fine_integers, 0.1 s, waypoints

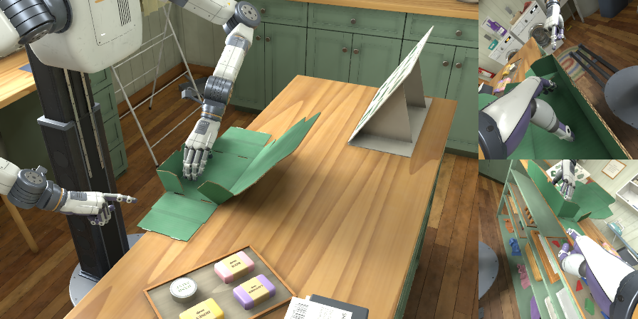R 207 -264 781, 18 17 -97, 69 68 24, 0, tips 25 84 87, 27 144 96, 6 40 64, -10 37 59, -21 38 54. L 331 21 826, 0 0 -100, 6 100 0, 96, tips 15 12 123, 21 -106 124, 4 -106 125, -13 -107 122, -28 -103 103. Base. Camera 996 -985 1624, -39 74 -55, 89 45 -3
20674,-26396,78095,11753,27867,3423,0,2524,8350,8693,2686,14381,9647,566,4039,6394,-1017,3740,5869,-2134,3759,5438,33137,2090,82641,919,31398,-28,9600,1486,1209,12303,2104,-10577,12419,380,-10630,12510,-1280,-10685,12174,-2767,-10335,10278,0,0,0

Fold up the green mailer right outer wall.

21038,-26668,76496,11673,27894,3443,0,2566,8361,8718,2620,14431,9638,569,4018,6432,-1031,3741,5873,-2130,3758,5420,38282,5225,82143,-3497,31191,-180,9572,1534,1176,12385,2111,-10581,12419,375,-10636,12505,-1299,-10694,12154,-2790,-10421,10237,0,-55,-2
